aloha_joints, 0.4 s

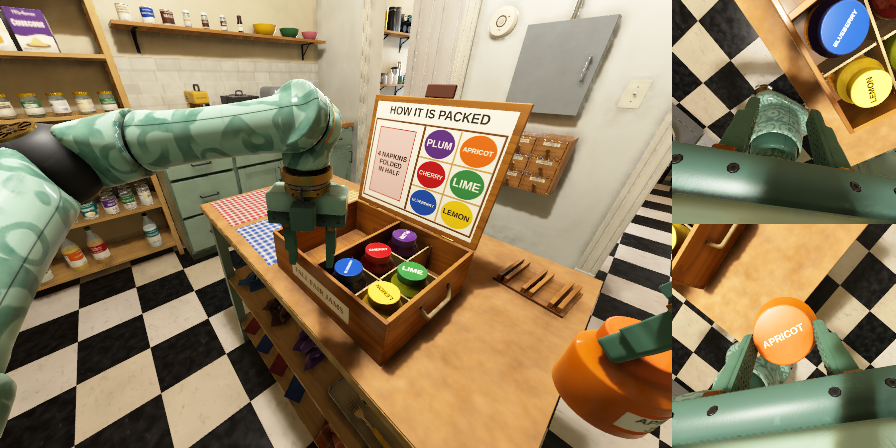R joints 131 51 -87 125 136 -104 82, 448 -163 240, 31 16 -94, 45 -89 0, 59. L joints 127 47 -96 107 149 -119 118, 484 216 193, 1 1 -100, 30 -95 -1, 50. Torso joints 231. Base. Head 25 30. Camera 196 38 449, 79 37 -50, 42 -91 0
[2.217, 0.812, -1.681, 1.863, 2.593, -2.071, 2.056, 0.45, 2.286, 0.883, -1.521, 2.173, 2.377, -1.817, 1.430, 0.54, 0.231, 0.000, 0.000, 0.000, 0.435, 0.522]

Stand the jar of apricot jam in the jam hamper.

[2.216, 0.815, -1.681, 1.865, 2.593, -2.071, 2.055, 0.45, 2.290, 0.881, -1.520, 2.173, 2.381, -1.819, 1.433, 0.45, 0.231, 0.004, 0.022, -0.021, 0.435, 0.522]
